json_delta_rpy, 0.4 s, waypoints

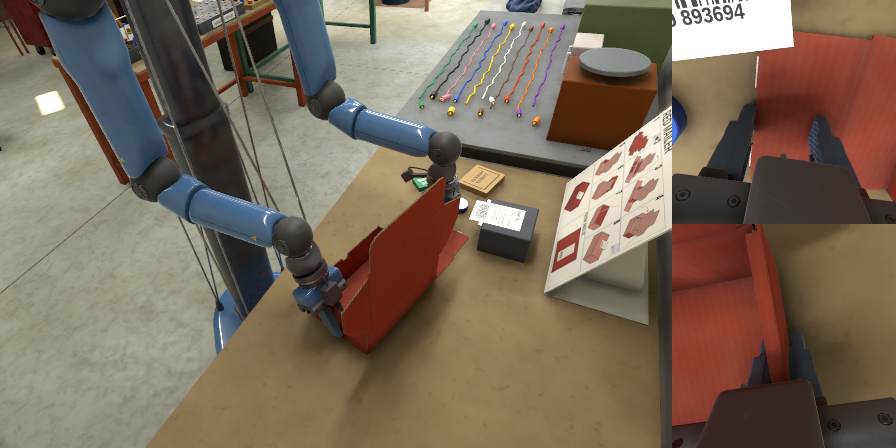R 475 -120 25, 42 0 -91, 2 -100 1, 13. L 463 264 15, 5 -6 -100, -2 -100 6, 51. Base. Camera 860 -445 763, -55 50 -67, 73 68 -9

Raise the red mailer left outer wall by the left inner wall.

{"right": {"position": {"x": -0.4, "y": 1.1, "z": -7.2}, "rotation": {"roll": 0.4, "pitch": -0.1, "yaw": 0.2}, "grip": 0.00}, "left": {"position": {"x": -1.2, "y": -9.6, "z": 18.6}, "rotation": {"roll": -4.4, "pitch": -10.4, "yaw": 3.7}, "grip": 0.54}, "base": {"forward": 0.0, "left": -0.1, "turn_left": 0.0}}
